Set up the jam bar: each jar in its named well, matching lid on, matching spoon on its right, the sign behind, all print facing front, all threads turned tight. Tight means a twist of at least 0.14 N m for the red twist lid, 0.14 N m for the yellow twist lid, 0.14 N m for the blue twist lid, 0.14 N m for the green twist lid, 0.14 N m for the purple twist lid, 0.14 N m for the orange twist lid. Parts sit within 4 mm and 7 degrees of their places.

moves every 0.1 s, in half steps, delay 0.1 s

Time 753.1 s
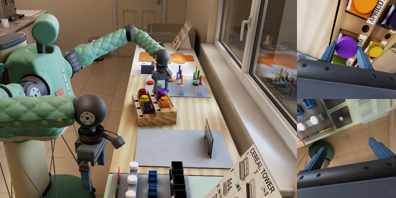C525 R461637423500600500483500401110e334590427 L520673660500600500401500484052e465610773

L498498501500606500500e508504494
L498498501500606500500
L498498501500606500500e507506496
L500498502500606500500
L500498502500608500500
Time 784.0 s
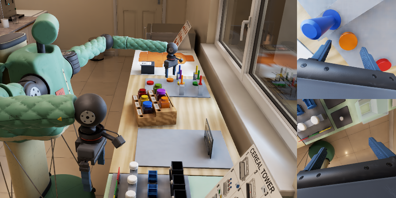C525 R461637423500600500483500401110e334590427 L543696786500600501430501429075e418634802

L498496500
hold
L499496498
L497496495
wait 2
L499504498
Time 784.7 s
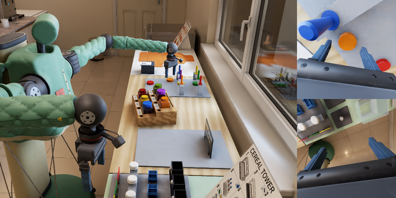C525 R461637423500600500483500401110e334590427 L543696785500600501430501429075e418634802

L497514495
L497526495
L499534498498500500500
L498528500
L498518500500500500466
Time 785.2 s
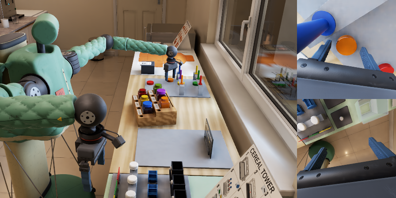C525 R461637423500600500483500401110e334590427 L543702785500600500430500429075e418634802

hold
hold
hold
L498494500
L498482500
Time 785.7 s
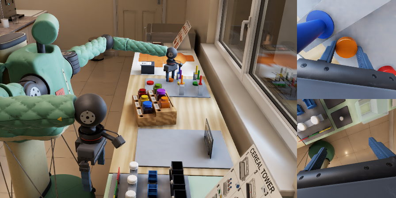C525 R461637423500600500483500401110e334590427 L543704785500600500430500429052e418635801

L499462496
L496434481
L493412461
L490410430500492500500
L486420402500484500500
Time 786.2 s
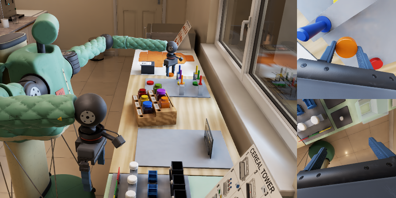C525 R461637423500600500483500401110e334590427 L542689778501600500431501428052e418634802

L485438392500472502500
Re508498500 L485452392500460502500e531482489
L484462393498450500500
L485464392498440500500
L483472397500440502500
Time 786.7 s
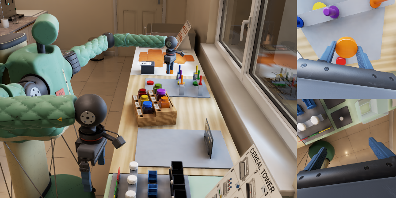C525 R461637423500600500483500401110e335589427 L539675749501600500460501408052e422631800

L485478398500438500500
L488480396498436500500e546480480
L485480400498436500500
L485478400498438500500
L485482398498438500500
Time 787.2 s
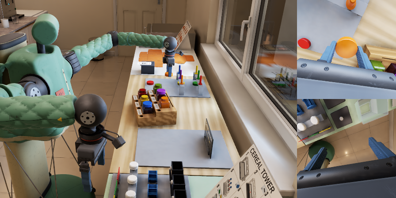C525 R461637423500600500483500401110e334589427 L535669721500600501519501402052e432626796

L487482400500438500500e559478469
L485480400500436500500e562472463
L485480398498436500500e560472463
L485482400498436500500e563472457
L484482402498438500500
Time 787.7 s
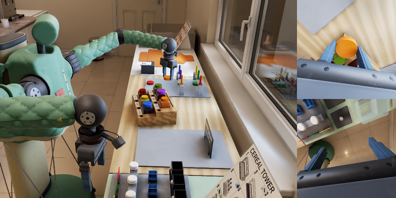C525 R461637423500600500483500401110e334590427 L531665693500600501570500429052e446620788

L485480398498436500500
L485482398498436500500
L486480396500438500500e570466438
L484480393500446500500e569462434
L484482387498454500500e571466426
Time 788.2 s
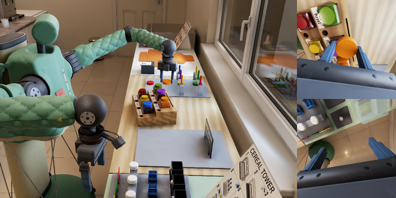C525 R461637423500600500483500401110e334589427 L528660665500600501598500479052e463613775

L484494385498466500500e572474422
L485504390498480500500e570482420
L487526417500490500500e556494435
L491544451e539510456
L494542480e521516480
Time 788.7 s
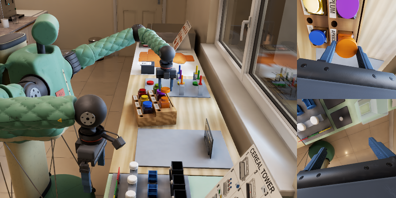C525 R461637422500600500483500401110e334589427 L524663637500600501600500502052e480606756

L497528497
L497514503
hold
hold
hold
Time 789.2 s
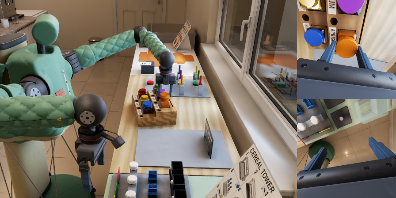C525 R461637423500600500483500401110e334589427 L524669635500600501600500502052e482608754

hold
hold
L499498504
L499500506
hold
hold
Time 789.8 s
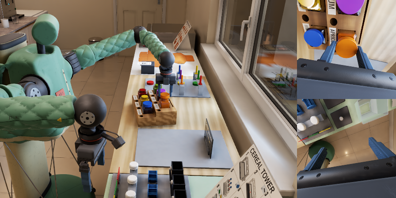C525 R461637423500600500483500401110e334589427 L524669636500600501600500502052e482608755

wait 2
L498500500
L496504499
L498506501
L500508502498502500500
L500510502
L498508501
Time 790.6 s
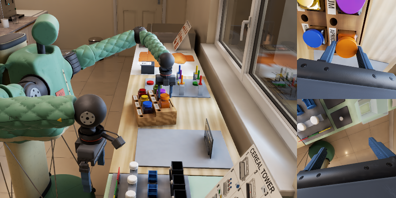C525 R461637422500600500483500401110e334589427 L524671635500600500600500501052e482609755

L498508501
hold
L498498501
hold
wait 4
L499498504500526500500
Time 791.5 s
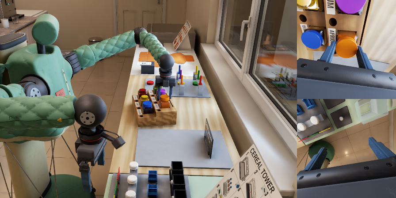C525 R461637423500600500483500401110e334590427 L524672635500600500600500501052e482610755

L499500504500556500500
L500500502500582500500e508512494
L498500501500598500500
L498500501500606500500e508512494
L498500501500606500500
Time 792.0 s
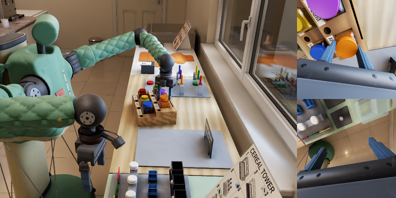C525 R461637423500600500483500401110e334590427 L524673635500600500584500446052e483612755

L498500501500608500500e508512494
L498500501500610500500
L498500501500606500500
L498500501500608500500e508514494
L500498502500608500500
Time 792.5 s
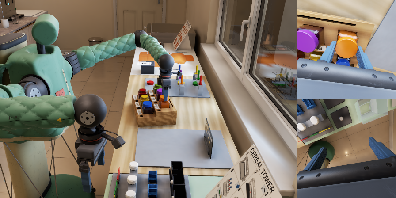C525 R461637423500600500483500401110e334590427 L524673635500600500499500400052e483615755

L500498502500608500500e505506495
L498498501500606500500
L498498501500608500500
L498498501500608500500e508512492
L498498501500606500500
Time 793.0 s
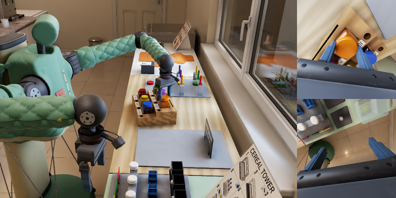C525 R461637422500600500483500401110e334590427 L524673635500600500414500449052e484618755

L498498501500610500500e508510492
L498498501500610500500
L498498501500606500500e505510495
L498498501500608500500
L498498501500610500500e505510495
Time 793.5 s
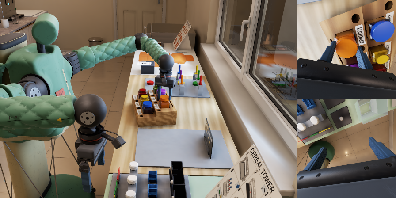C525 R461637423500600500483500401110e334589427 L524673635500600500411500546052e484620755

L498498501500608502500
L497498503500608502500e505510497
L497498503500606500500
L498496501500608500500e505508495
L500496502500610500500
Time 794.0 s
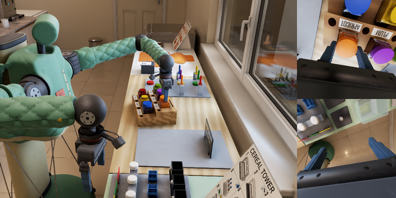C525 R461637422500600500483500401110e334589427 L524673635500600500493500600052e484622755

L500496502500610500500e505508495
L500496502500606500500
L498496501500588500500
L498496501500568500510
L498496501498538500500e506504493
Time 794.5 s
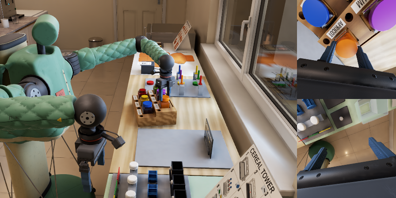C525 R461637423500600500483500401110e334590427 L524673635500600500578500562052e485625755

hold
L499498504500502500500
L499502504500494500500
L500498502500468500500
L498498501500438500500e503494497
